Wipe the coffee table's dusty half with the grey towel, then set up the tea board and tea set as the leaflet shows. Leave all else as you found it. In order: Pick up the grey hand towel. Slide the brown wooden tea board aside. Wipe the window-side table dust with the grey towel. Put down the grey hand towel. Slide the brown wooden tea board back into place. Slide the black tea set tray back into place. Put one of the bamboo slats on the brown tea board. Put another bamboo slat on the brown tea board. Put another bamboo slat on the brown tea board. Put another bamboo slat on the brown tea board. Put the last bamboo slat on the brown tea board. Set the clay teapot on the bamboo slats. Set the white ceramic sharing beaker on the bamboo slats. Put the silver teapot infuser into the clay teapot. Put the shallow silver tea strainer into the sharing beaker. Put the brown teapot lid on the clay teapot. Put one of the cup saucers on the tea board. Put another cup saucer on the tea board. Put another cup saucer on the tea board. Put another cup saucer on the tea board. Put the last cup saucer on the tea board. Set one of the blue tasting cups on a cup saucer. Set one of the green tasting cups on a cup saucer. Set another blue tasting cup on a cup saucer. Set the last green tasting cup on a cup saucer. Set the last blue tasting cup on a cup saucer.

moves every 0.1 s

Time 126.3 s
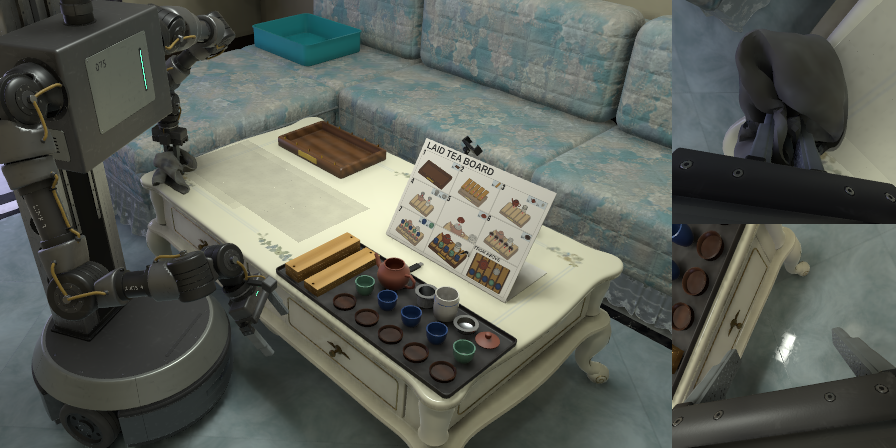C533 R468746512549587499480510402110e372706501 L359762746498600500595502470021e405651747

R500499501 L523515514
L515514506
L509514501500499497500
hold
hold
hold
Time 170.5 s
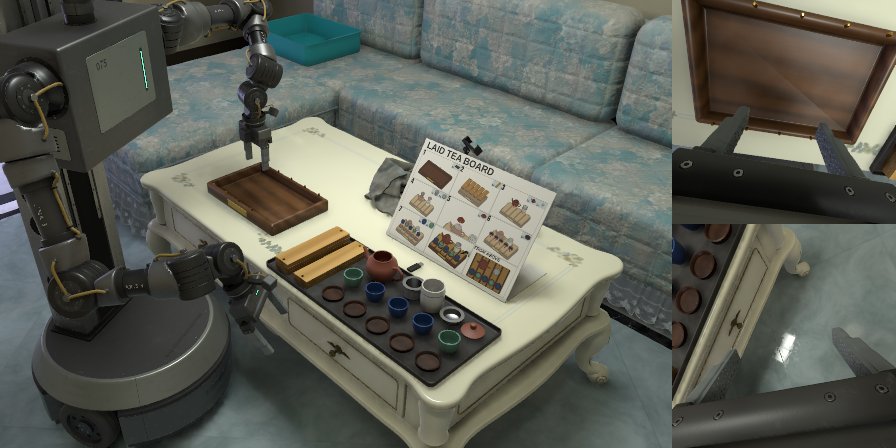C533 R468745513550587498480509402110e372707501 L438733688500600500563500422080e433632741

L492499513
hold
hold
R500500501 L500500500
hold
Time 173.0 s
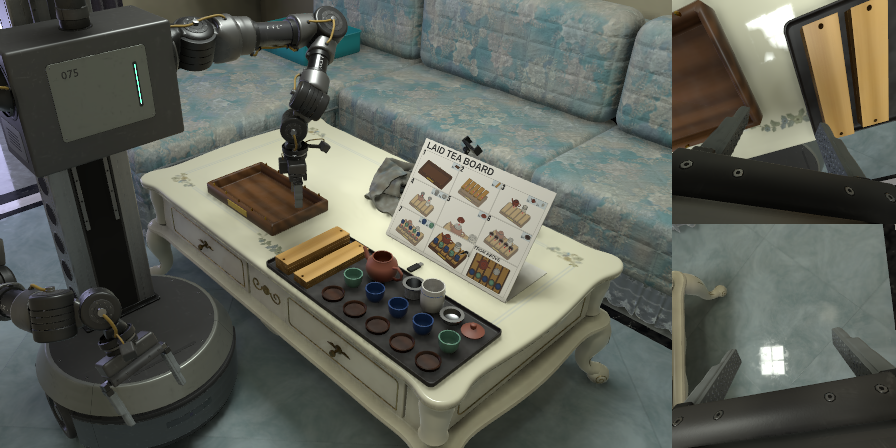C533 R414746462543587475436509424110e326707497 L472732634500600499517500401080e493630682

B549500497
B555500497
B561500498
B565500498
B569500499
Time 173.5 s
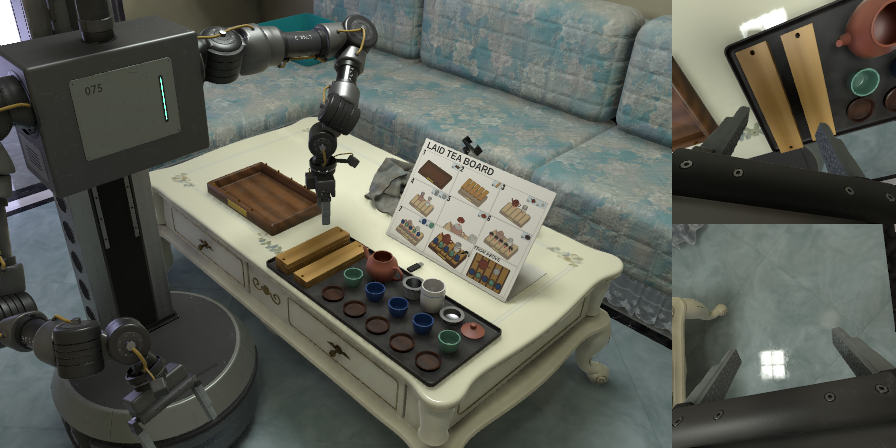C533 R435746439542587475436509424110e346707475 L493732610500600500517500401080e513630659

R500500500 B571500499
B571500499
B571499499
B570499499
B565499500
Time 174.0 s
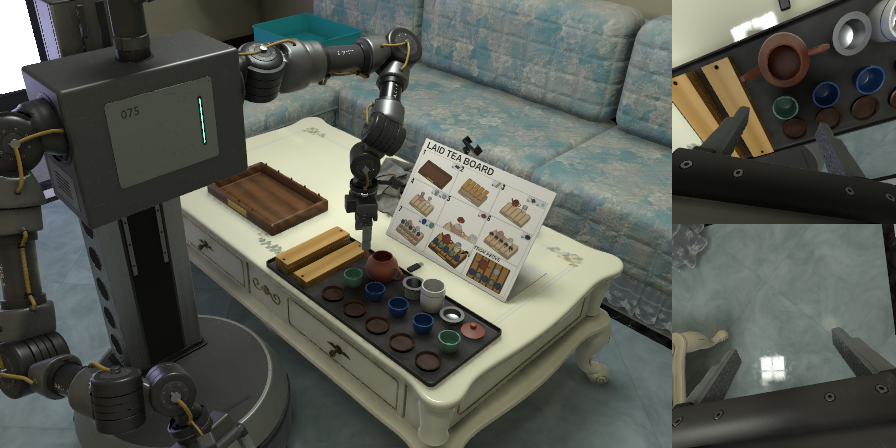C533 R460746411542587475435509424110e371707447 L519732582500600500517500401080e538630631

B561500501
B556500502
B549500501
B541500500
B532500500
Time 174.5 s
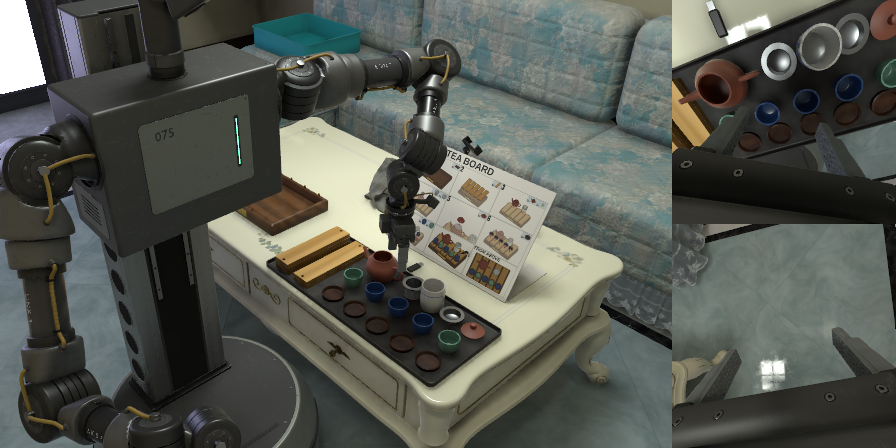C533 R479746390542587475435509424110e390707426 L537732561500600500517500401080e556630611

B524500500
B514500500
B506500502
B501500510
B499500522
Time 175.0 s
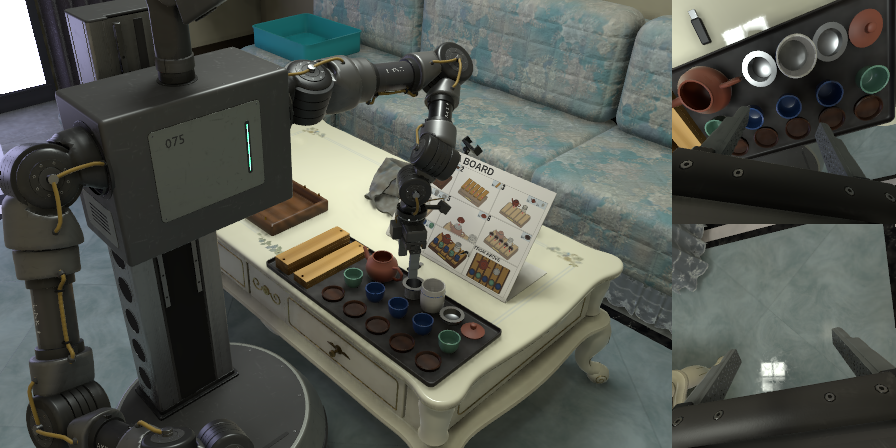C533 R484746385543587475436509424110e395707421 L542732557500600500518500402080e561630606

L500500501 B499500537
R501500500 B500500549
R501499501 L500500502 B500500559
R501499501 B500500567
L499500501 B500500573
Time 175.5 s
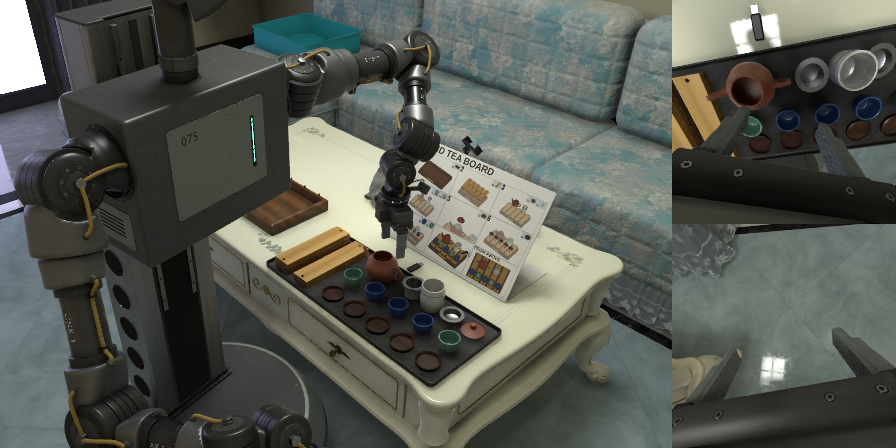C533 R508746399546587483451509413110e414707418 L533732578500600500535500406080e542630630

B500500577
B500500578
R500500500 B500500576
B500500574
B499500567
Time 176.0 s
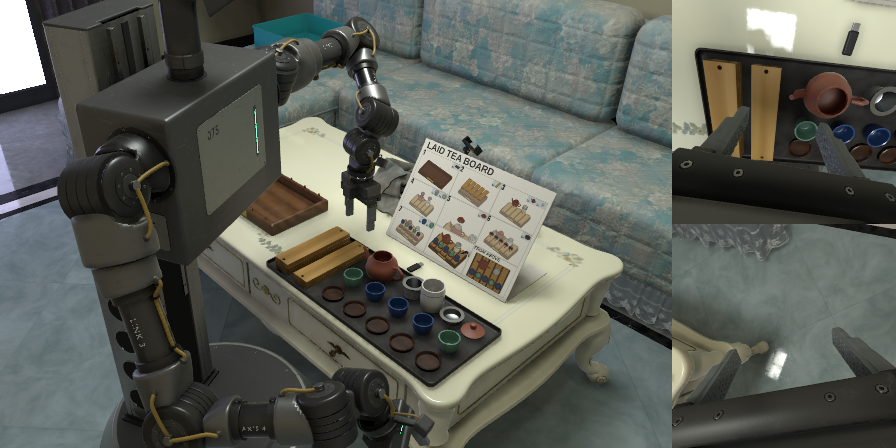C533 R539746427549587496477509403110e443707419 L513732606500600499560500420080e507630659

B499500559
B500500548
B500500537
R500501499 L501500499 B500500523
R499500499 B500500510
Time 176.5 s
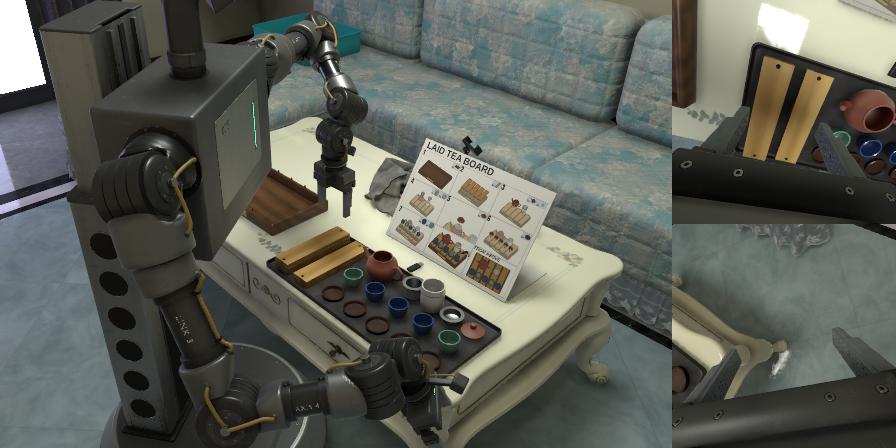C533 R552746447549587504493509401110e459707423 L498732620500600499572500430080e484630671

R499500498 L501500499
hold
hold
hold
L496510501500501500496
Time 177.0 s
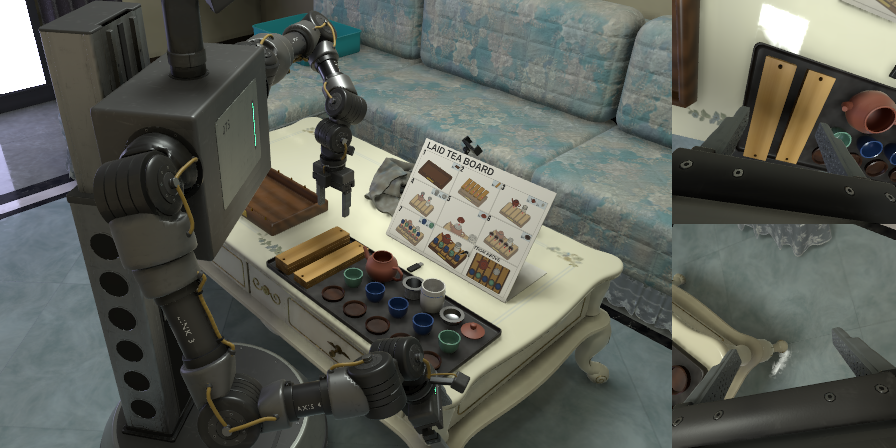C533 R552746447549587505493509401110e459707423 L498732620500600500572500431080e484630671

L493521501500502500489
L489532503500504500500
L487537503500505500497
L487534503500504500500
L491524503501503499500
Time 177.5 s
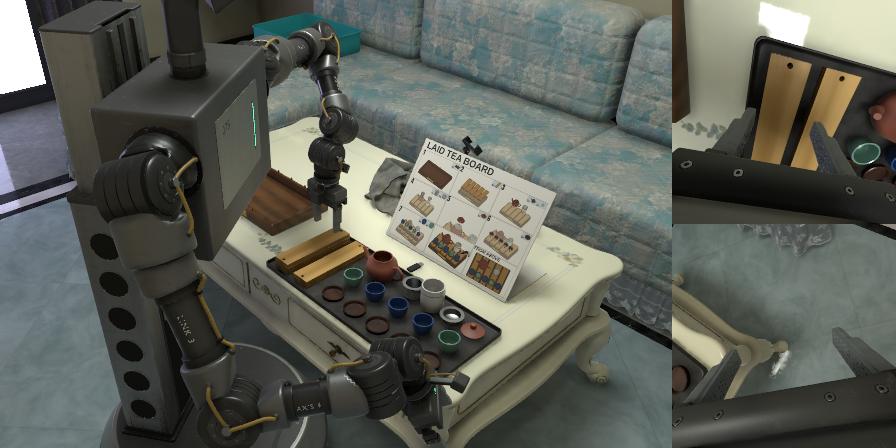C533 R552746447549587505493509401110e459707423 L493747621500600500568500426066e487636669

L495513502
L498504500500500500500
hold
hold
hold
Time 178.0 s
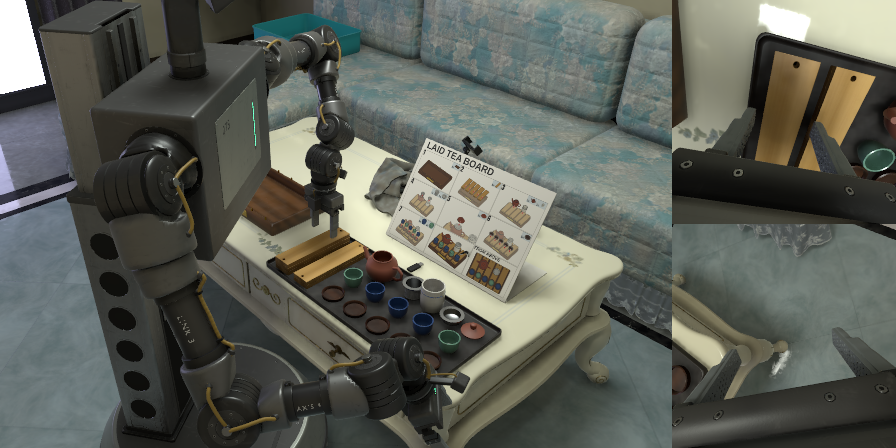C533 R552746447549587505493509401110e459707423 L491751621500600500567500426066e487638669

L500509500
L500518499
L499522499
L499519500500500500479
L500512501
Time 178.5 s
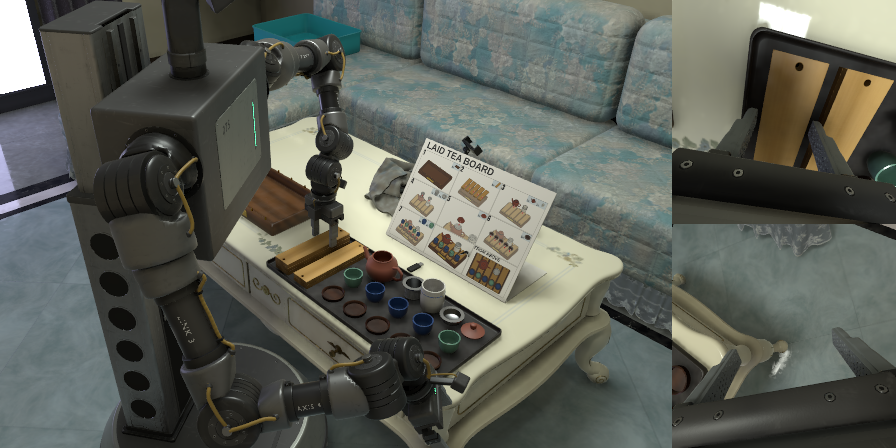C533 R552746447549587505493509401110e459707423 L491759621500600500567500426055e490642666

L500505500
hold
L501501500
L501501500500500500492
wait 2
L498491504
L495482510
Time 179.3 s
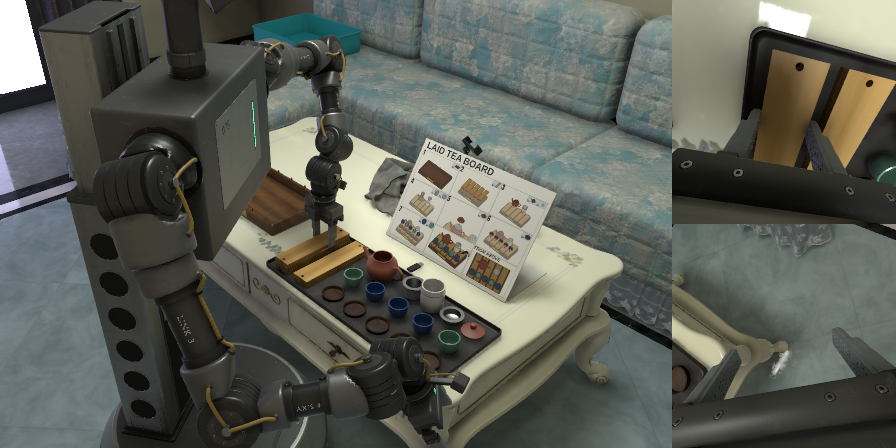C533 R552746447549587505493509401110e459707423 L491758621500600500567500426053e490642667

L486479523
L477482535
L471487544
L470492547
L470495548
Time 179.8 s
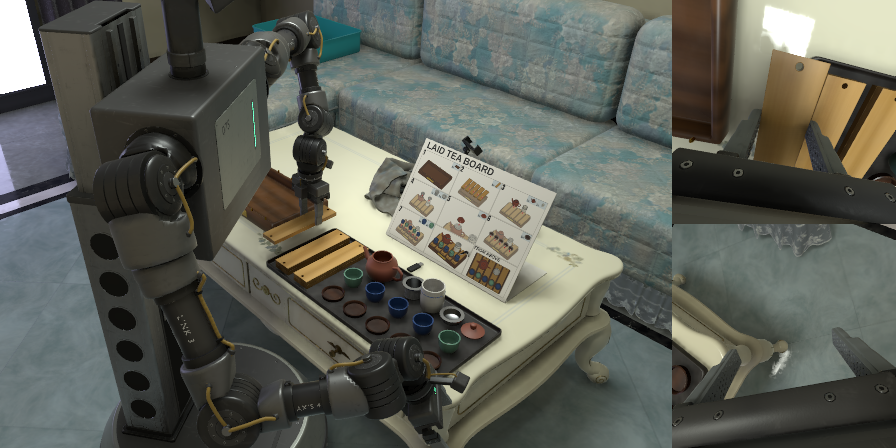C533 R552745447549587505493509401110e459707423 L482751636500600500567500426053e473628674

L470496548
L470496548
L470496548
L468497549
L469498549e496489500
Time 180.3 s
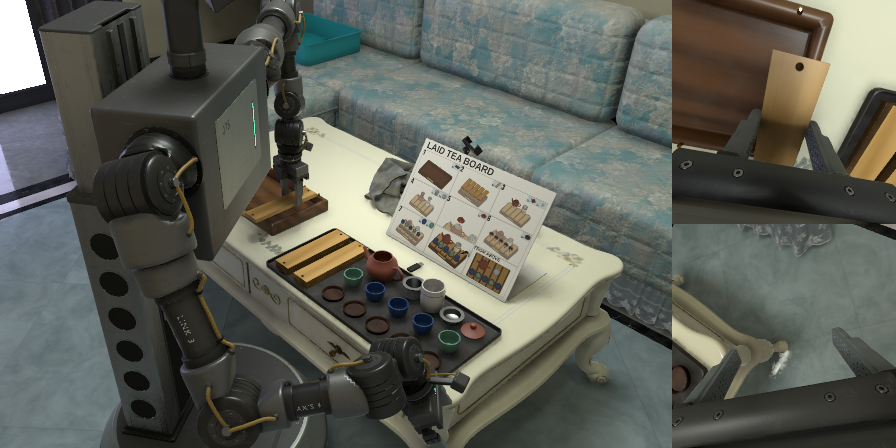C533 R552746447549587505493509401110e459707423 L465749663500600500567500426053e463617675

L469498548e505496499
L470498548e511503499
L470498548e512510499
L471498547e512516498
L470499547e511523499
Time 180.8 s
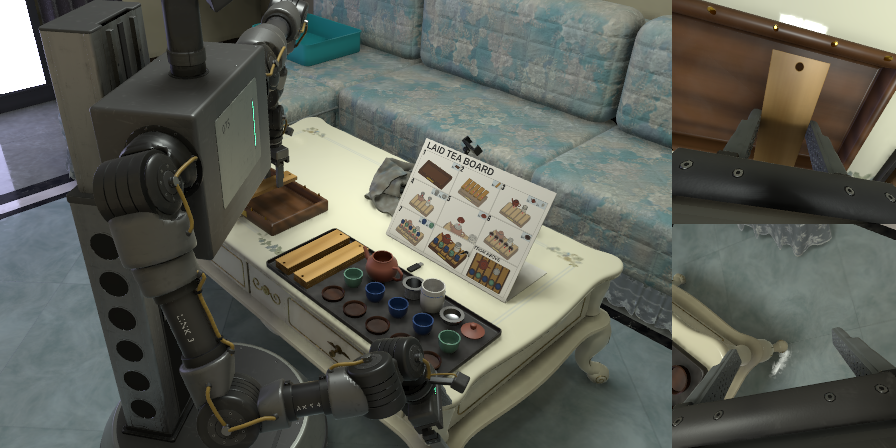C533 R552746447549587505493509401110e459706423 L449748687500600500567500426053e467619675

L470499548
L469499549
L470500548e487542499
L472502544e478545497
L472504542e463546496
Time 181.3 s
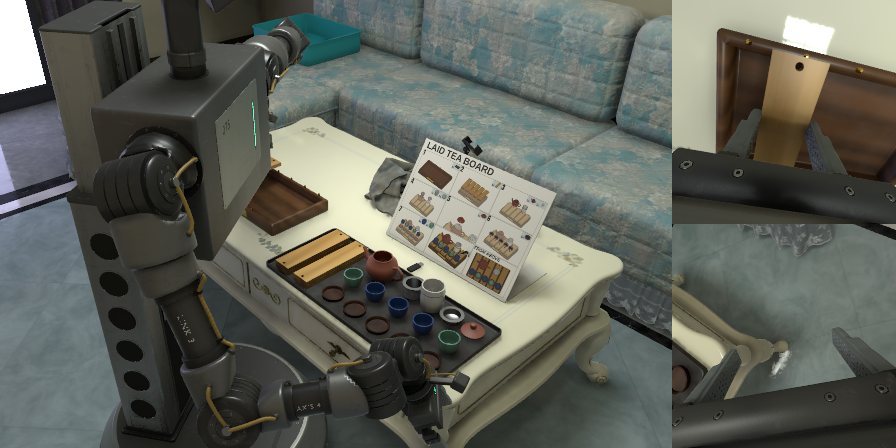C533 R552746447549587505493509401110e459707423 L435748711499600500567500426053e464638674

R500500500 L478508532
L484511522501499499500
L492509512
hold
hold
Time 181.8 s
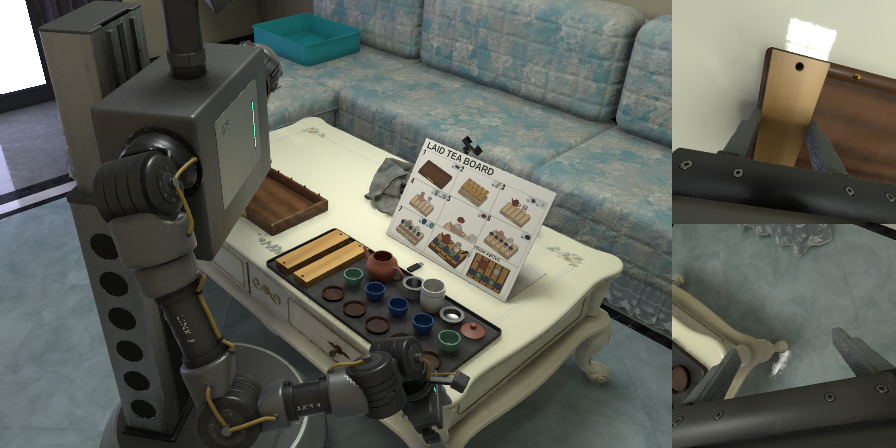C533 R552745447549587505493509401110e459707423 L428752721500600500567500426053e447652671

L502500500
hold
hold
L501502499
L502505499
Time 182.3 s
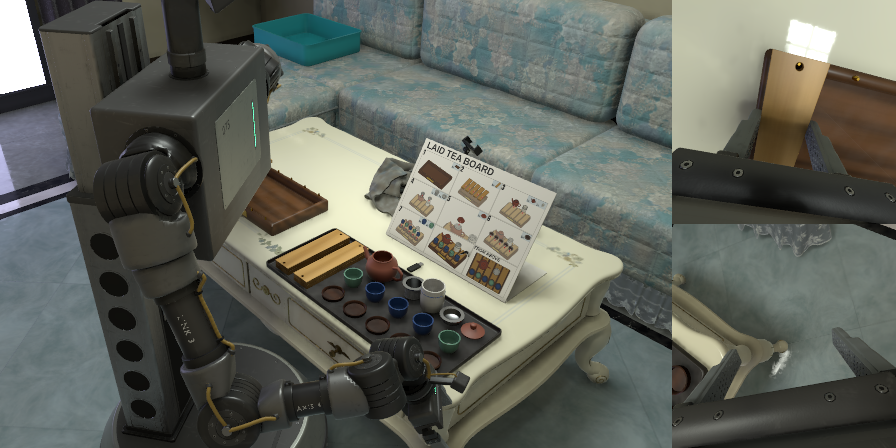C533 R552746447549587505493509401110e459707423 L428752721500600500568500426053e448652671

L502507499
L501508499
L500507499
L500507500
hold
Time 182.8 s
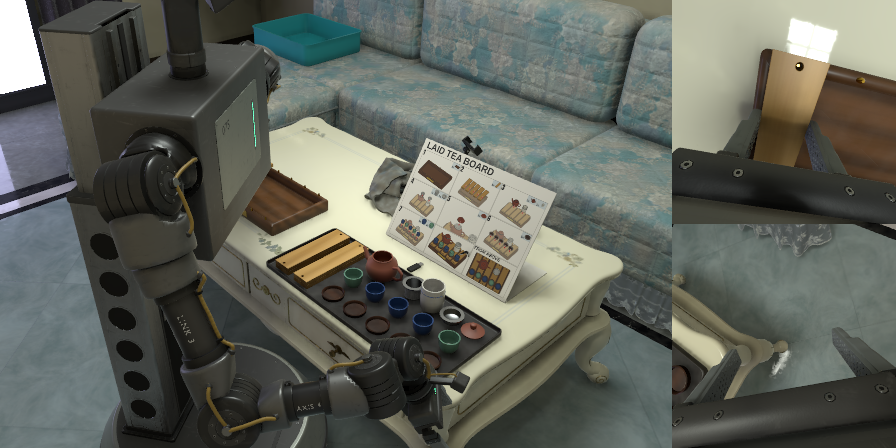C533 R552746447549587505493509401110e459707423 L428756721500600500567500426053e446655670

L500502499
L501501499500500500500
hold
hold
L501500499500500500510
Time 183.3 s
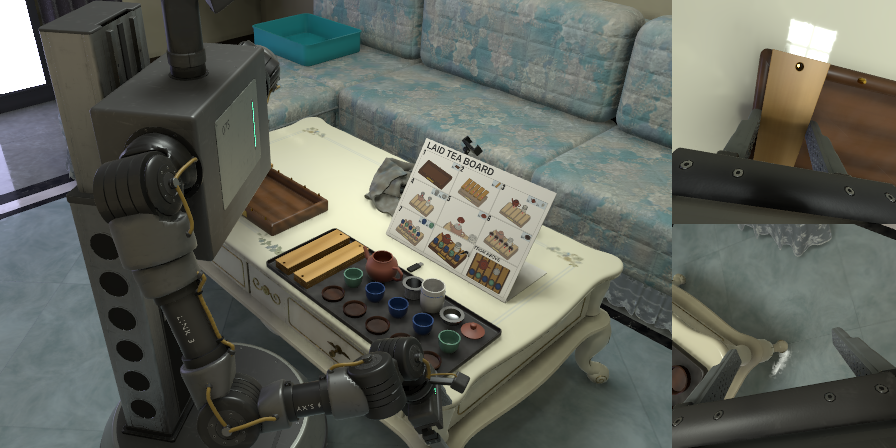C533 R552746447549587505493509401110e459707423 L428756720500600500567500426053e445655670

L501500499500500500506
hold
L501497499
L500489499
L502481497
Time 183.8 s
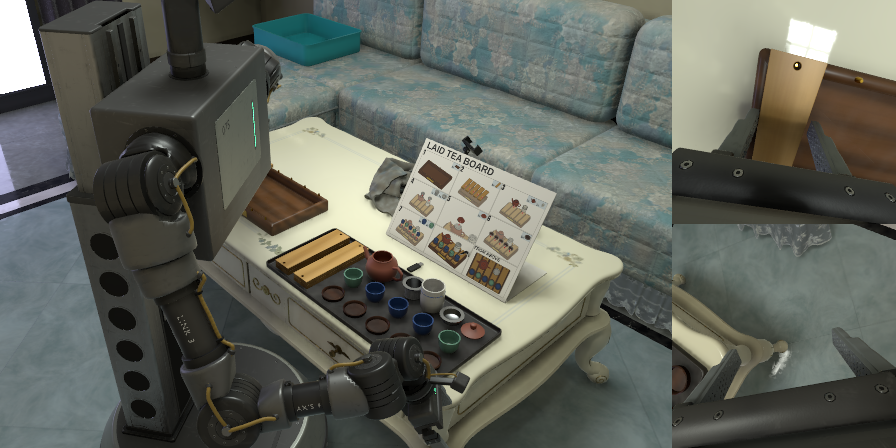C533 R552746447549587505493509401110e459707423 L429755720500600500567500426059e448653671

L508481488
L515486477
L520491468
L523495461
L527499454499499500503
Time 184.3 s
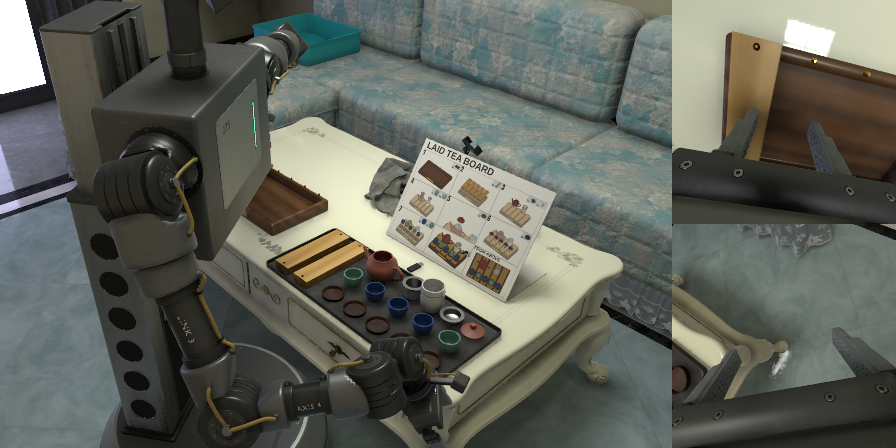C533 R552746447549587505493509401110e459707423 L436748708500600501567500426059e466635674

L530501451
L531502450
L532503450499501501500
L531503451
L531503452
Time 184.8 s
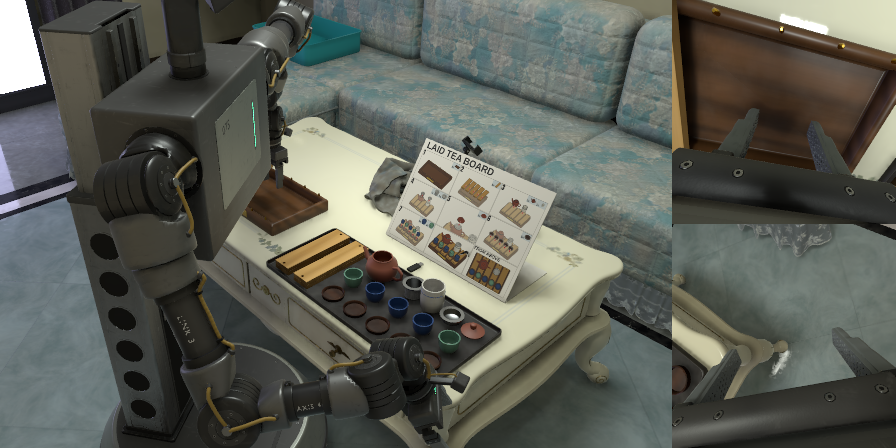C533 R552746447549587505493509401110e459707423 L452749684500600500567500426062e470620675

L530503452500500500500
L530503452
L530503452
L530503452
L530503452500500500503
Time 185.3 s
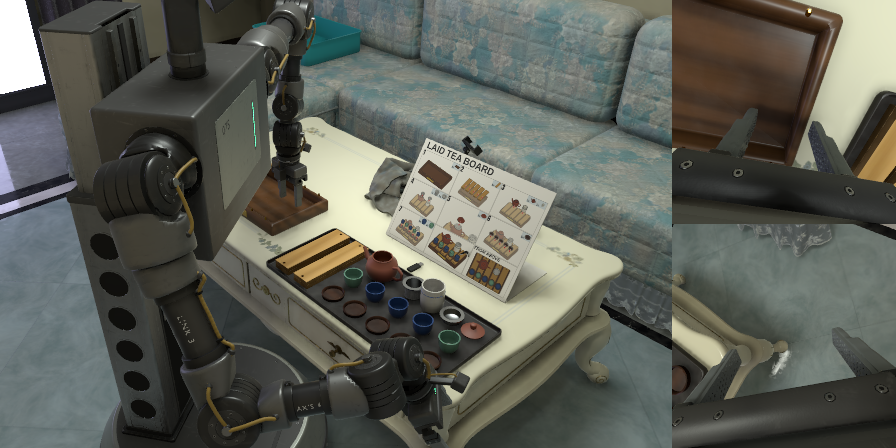C533 R552746447549587505493509401110e459707423 L467751659500600500567500426062e471620674

L530503453
L530504451
L530503451
L529503453
L529503454
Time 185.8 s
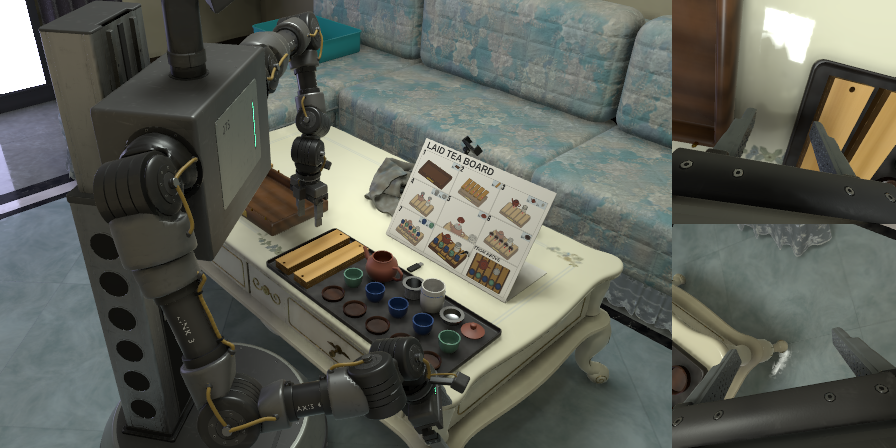C533 R552746447549587505493509401110e459707423 L482752635500600501567500426065e475631673

L526503458
L521502467
L514501477
L507501489
hold
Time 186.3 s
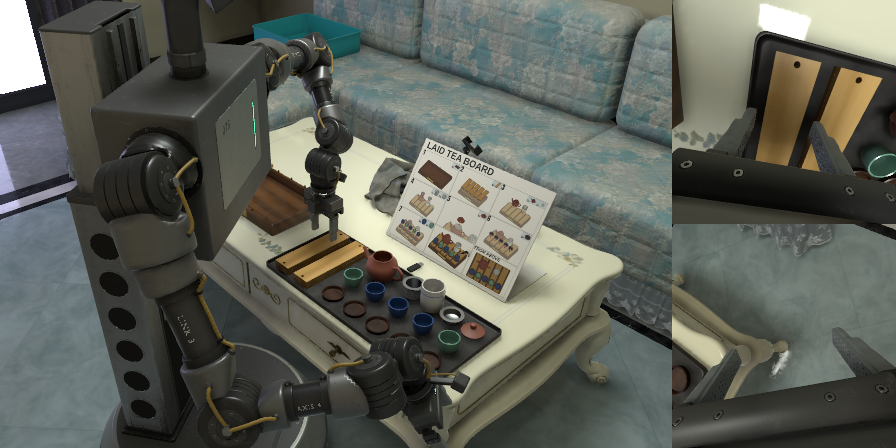C533 R552746447549587505493509401110e459707423 L491753621500600500567500426065e482643669

L500500500
hold
L500500500
L500507500
L499515500
L499521500
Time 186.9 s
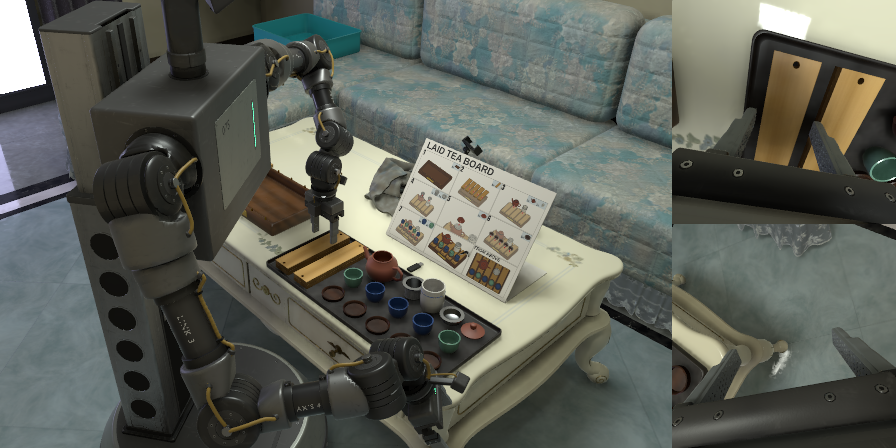C533 R552746447549587505493509401110e459707423 L491756621500600500567500426065e482645669

L499520501500500500480
L500514500
L500507500
hold
hold
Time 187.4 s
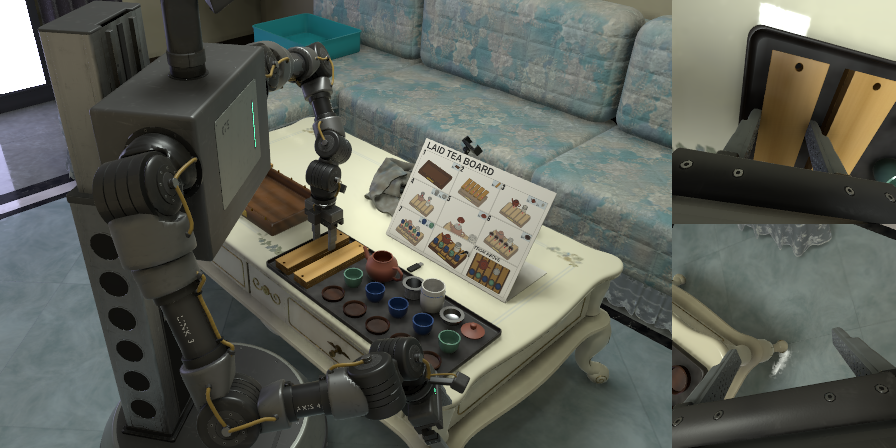C533 R552746447549587505493509401110e459707423 L491762621500600500567500426053e482649668

R500500500 L500502500500500500492
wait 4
L498491504
L494481510
L486476525
L477479538
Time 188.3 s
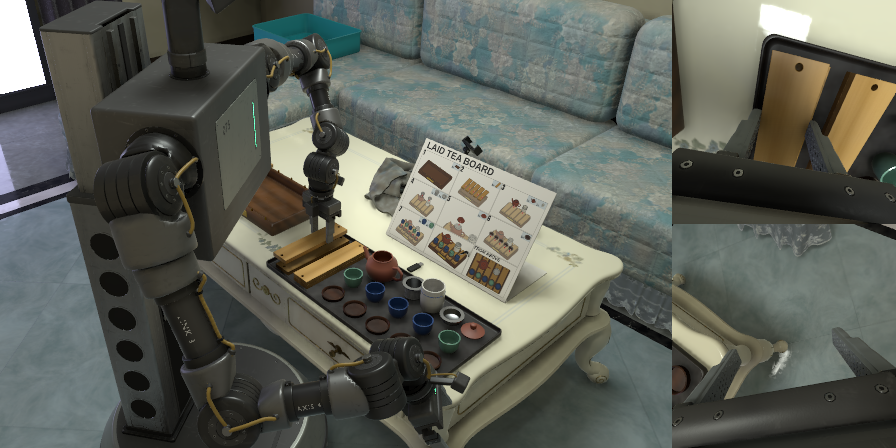C533 R552746447549587505493509401110e459707423 L489756625500600501567501426053e480641670

L472484548
L471487551
L471490551
L470491551
L470493551
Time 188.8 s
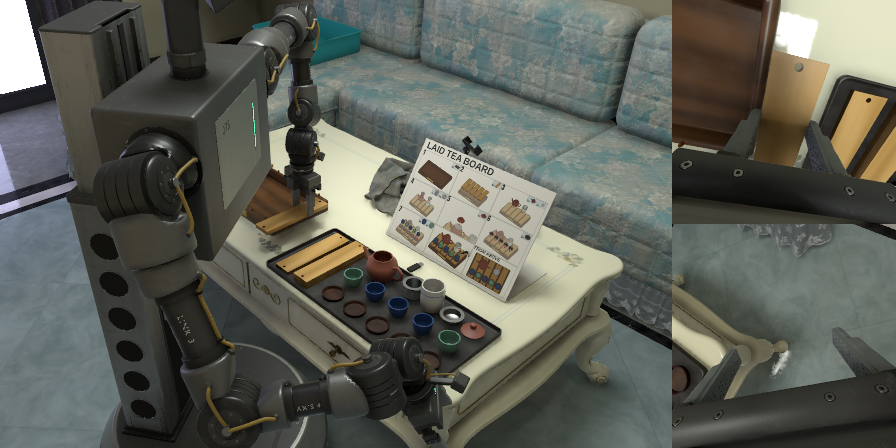C533 R552746447549587505493509401110e459707423 L474750650500600500567500426053e473621674

L470494552
L470496552
L470497552e493497501
L470497552e495501501
L470498552
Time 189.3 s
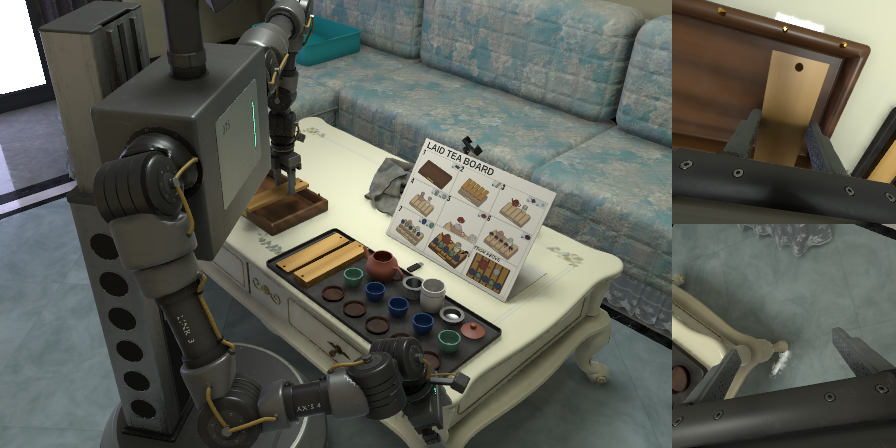C533 R552746447549587505493509401110e459707423 L459748677500600500567500426053e470616674

L469498551
L471499550
L471501550
L472505547
L479509536
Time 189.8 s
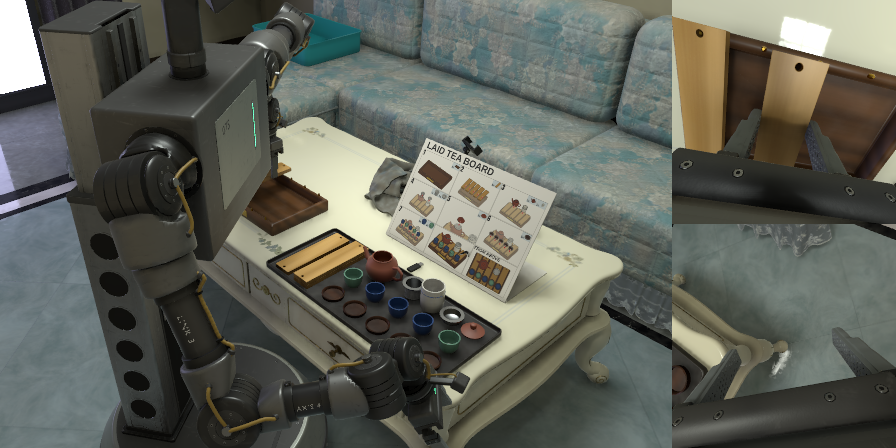C533 R552746447549587505493509401110e459707423 L444748702500600500567500426053e469628675

L486512523
L494508511
L497503504
hold
hold
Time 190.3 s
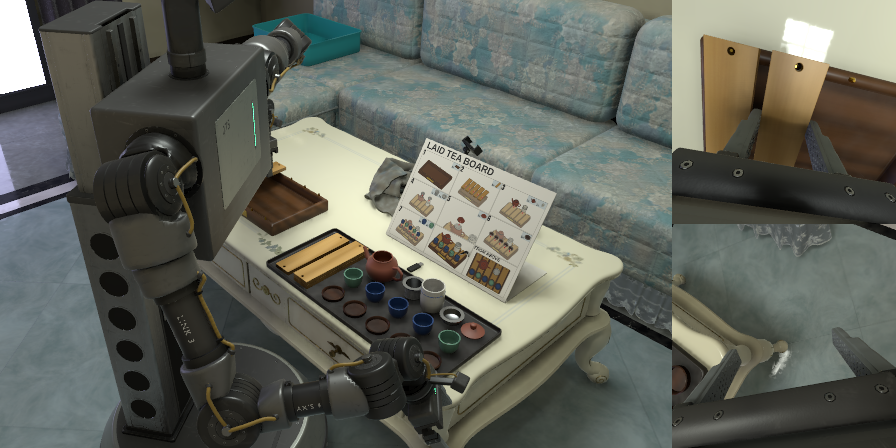C533 R552746447549587505493509401110e459707423 L440752708500600500567500426053e467636674

hold
hold
L500502499
L499505499
L499507499
L499507500
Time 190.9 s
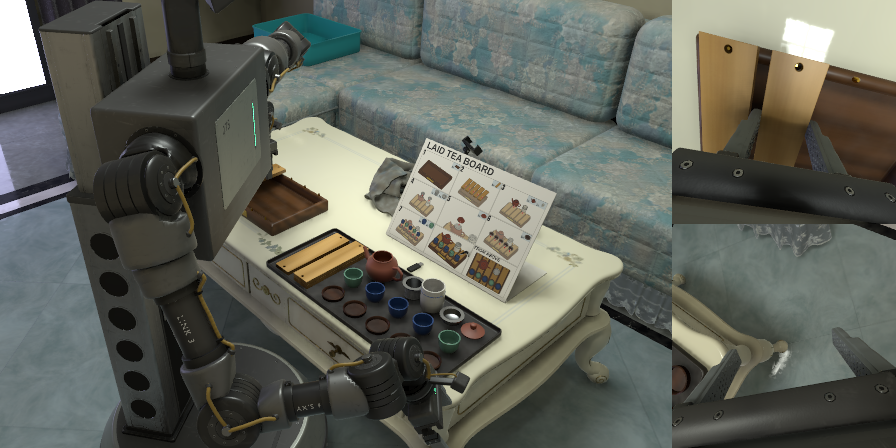C533 R552746447549587505493509401110e459707423 L440754708500600500567500426053e466638674

L500507500
L500506500
L500504499
hold
L500500499499500500500
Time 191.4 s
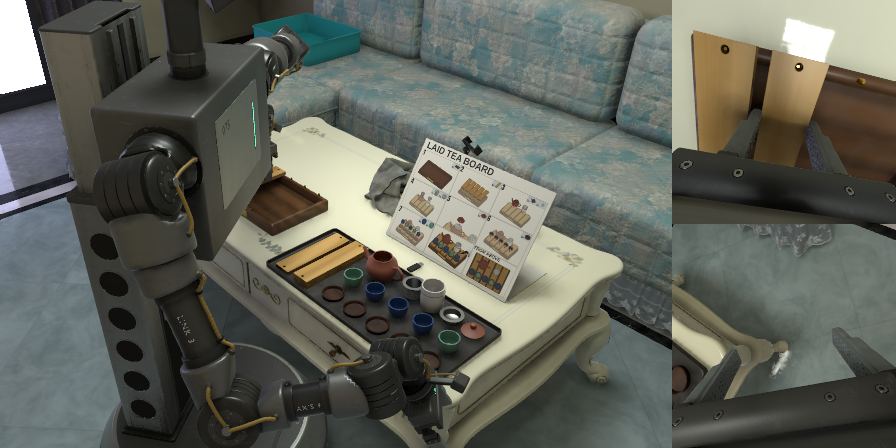C533 R552746447549587505493509401110e459707423 L440756708500600501567501426053e466640674

hold
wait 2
L501500500500500500510
L501499500500500500506
hold
L500497500
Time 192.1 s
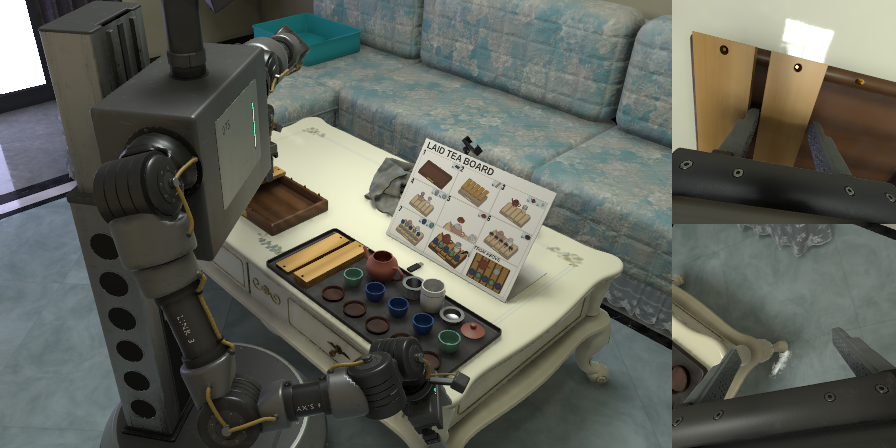C533 R552746447549587505493509401110e459707423 L440756708500600501567500426059e466640674

L500489499
L502480495
L511478482
L521482466
L529489455
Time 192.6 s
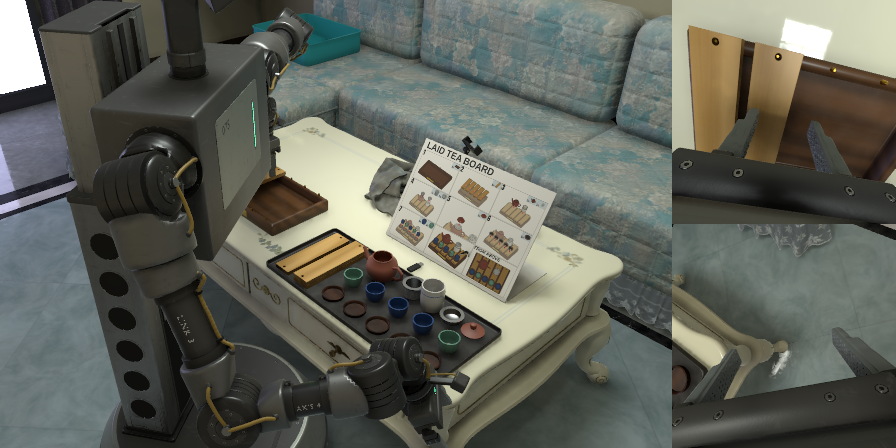C533 R552746447549587505493509401110e459707423 L444748701500600501567500426059e469627675

L530494451499500500503
L531498450
L530499451
L531499451
L532499451
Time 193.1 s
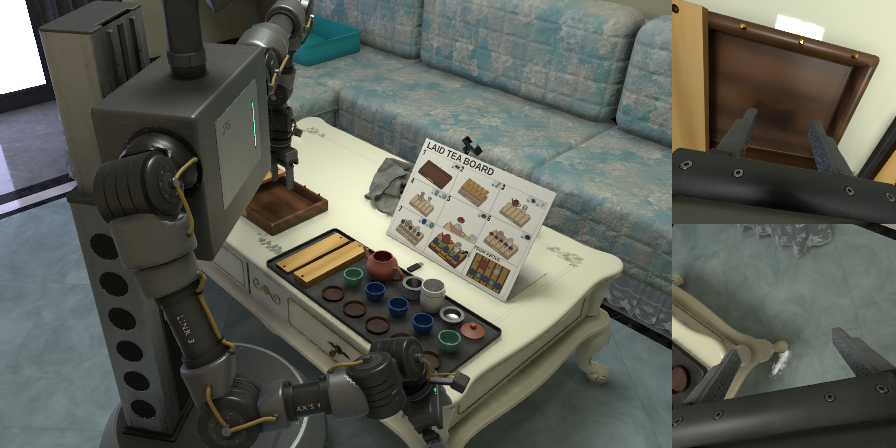C533 R552746447549587505493509401110e459707423 L460747677501600500567500426062e471615674

L531500451
L531500451
L530500451
L531500451
L531500451
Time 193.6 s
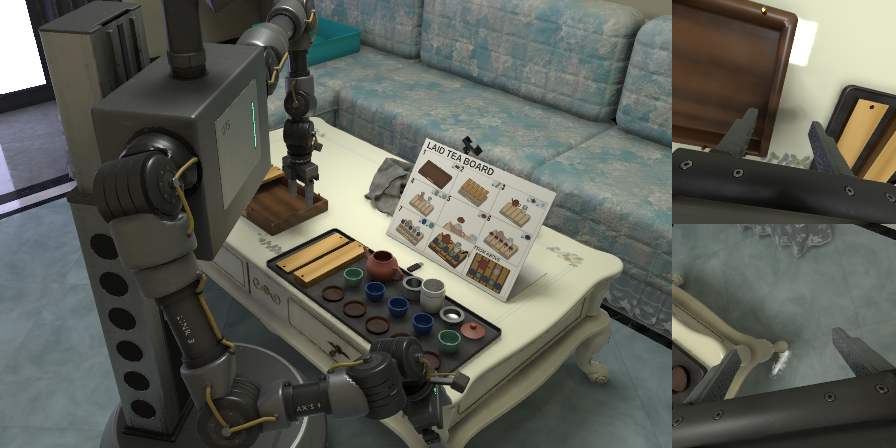C533 R552746447549587505493509401110e459707423 L475746652500600500567500426062e472617674

L531499451500500500503
L531499451
L531500451
L530500452
L530500452
